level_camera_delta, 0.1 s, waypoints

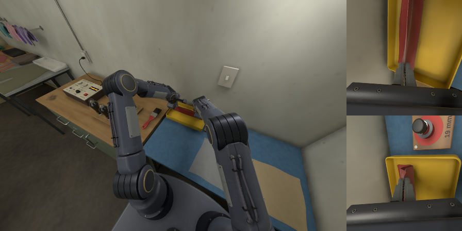R 197 621 552, 23 87 44, -41 49 -77, 2. L 24 621 642, 23 87 44, -40 49 -77, 2. Base. Camera 1538, 0 76 65, 100 0 0

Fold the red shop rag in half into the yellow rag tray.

R497505496501500499498 L498504494501500500498 B500500500
